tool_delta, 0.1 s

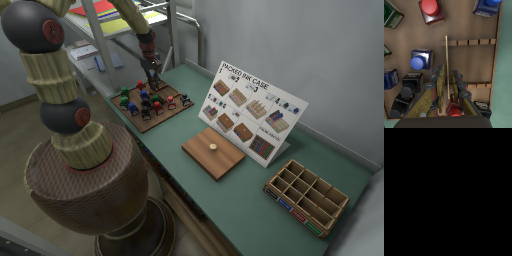R -214 623 929, 0 100 0, 75 0 66, 13. Base. Camera 715, -1 72 70, 100 2 0

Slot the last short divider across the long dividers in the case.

R500501526501499500500
